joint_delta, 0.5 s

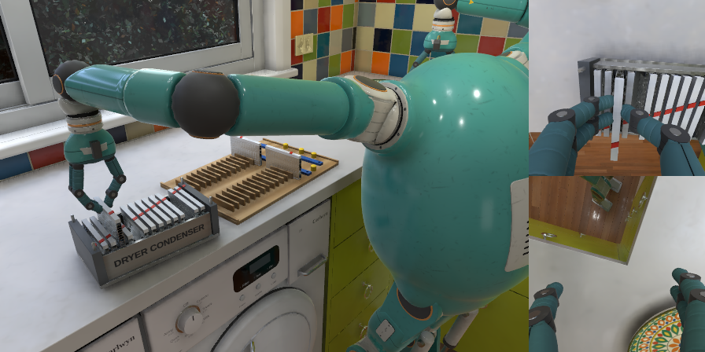R joints 71 104 -36 125 -63 99 -166, 311 -348 201, 1 1 -100, 84 54 1, 126, tips 0 -75 146, 12 74 147, -12 74 147. L joints 113 121 -110 82 -79 92 -101, 260 680 127, -7 3 -100, 13 -99 -4, 5, tips 0 12 145, 12 -10 146, -12 -10 146. Torso joints 477. Base. Camera -514 767 525, 77 -46 -45, -52 -85 -3

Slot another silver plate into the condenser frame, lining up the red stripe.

R500499499500499500500500 L533504457507492486502495t500487494i500510496m500510496 B500500500
